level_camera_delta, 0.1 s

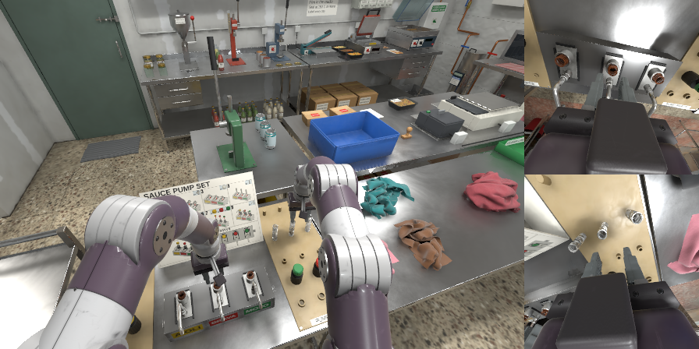R 140 726 599, 0 100 5, 100 -1 7, 42. L -146 714 364, -1 100 0, 95 1 30, 30. Base. Camera 1701, 0 65 76, 100 0 0

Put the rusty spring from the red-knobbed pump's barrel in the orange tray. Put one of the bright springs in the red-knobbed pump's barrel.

R488509521502504501500 L503504501501500499497 B500500500
